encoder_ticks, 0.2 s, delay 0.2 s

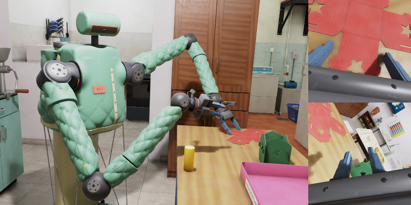R joints 39 5 -47 118 -150 57 -57, 667 275 202, 48 85 -21, 43 -1 90, 36. L joints -2 114 -37 127 18 -23 -86, 578 611 16, 67 3 -74, 4 -100 0, 110. Torso joints 576. Camera 1319 -889 496, -66 72 -20, 73 68 3
2491,2102,1508,3393,341,2702,1400,36,2030,3347,1630,3494,2255,1790,1067,110,576

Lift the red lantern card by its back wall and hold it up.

2492,2102,1507,3390,341,2701,1399,36,2024,3340,1633,3489,2254,1789,1065,110,576
